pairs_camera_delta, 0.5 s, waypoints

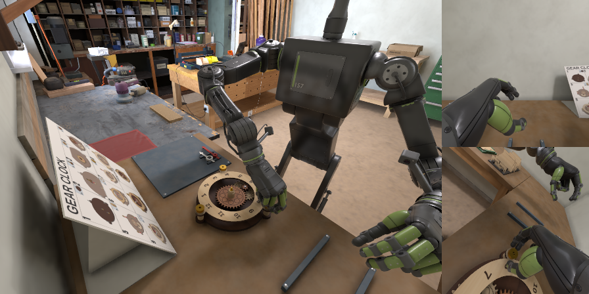R 135 160 592, -2 83 55, 69 41 -60, 30, tips 15 24 124, 24 69 125, 7 69 125, -10 40 66, -21 39 59. L 249 174 352, -82 52 25, 34 8 94, 50, tips 15 -15 124, 23 -79 126, 6 -79 125, -10 -41 66, -21 -39 59. Base. Camera 1362, 2 -84 -54

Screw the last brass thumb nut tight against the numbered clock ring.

R: position x=+0 y=+0 z=-1 rotation rx=+0.2 ry=-30.2 rz=-20.3 grip=-10 thumb thumb_x=+1 thumb_y=+4 thumb_z=+0 index index_x=+0 index_y=-5 index_z=+0 middle middle_x=+0 middle_y=-5 middle_z=+0 ring ring_x=+0 ring_y=+0 ring_z=+0 little little_x=+0 little_y=+0 little_z=+0 | L: position x=+0 y=+0 z=+0 thumb thumb_x=+0 thumb_y=+0 thumb_z=+0 index index_x=+0 index_y=+0 index_z=-1 middle middle_x=+0 middle_y=+0 middle_z=+0 ring ring_x=+0 ring_y=+0 ring_z=+0 little little_x=+0 little_y=+0 little_z=+0
